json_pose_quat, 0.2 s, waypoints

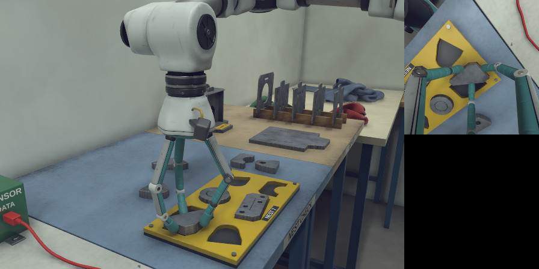R 408 83 890, -1 1 -100, 97 24 0, 40, tips 0 -26 199, 24 14 199, -22 13 201. Base. Camera 153 537 1185, 43 -86 -28, -89 -45 0
{"arm": {"position": [0.408, 0.083, 0.890], "rotation": [0.004, -0.617, -0.787, -0.001], "gripper": 0.040, "thumb": [0.000, -0.026, 0.199], "index": [0.024, 0.014, 0.199], "middle": [-0.022, 0.013, 0.201]}, "base": [0.000, 0.000, 0.000]}

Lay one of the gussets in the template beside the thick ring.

{"arm": {"position": [0.409, 0.082, 0.889], "gripper": 0.025, "thumb": [0.000, -0.015, 0.197], "index": [0.014, 0.009, 0.197], "middle": [-0.008, 0.004, 0.197]}}
